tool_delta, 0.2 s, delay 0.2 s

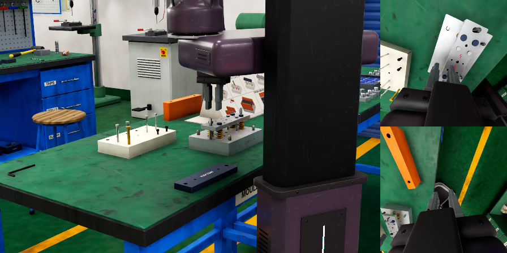R 490 308 1796, -1 100 0, 96 1 -27, 26. L 67 361 1684, -1 100 1, 90 1 -44, 24. Base. Camera 487, 0 25 97, 100 2 0

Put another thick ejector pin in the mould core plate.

R500500500500500500500 L444422501500500500500 B500500500
